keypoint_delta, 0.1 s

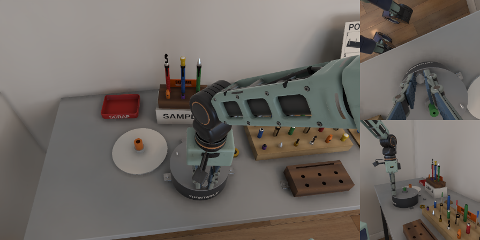R 52 605 317, -1 100 0, -100 -1 3, 19. Base. Camera 695, -1 76 65, 100 2 0

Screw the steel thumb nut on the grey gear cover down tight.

R500500500496500500505500501
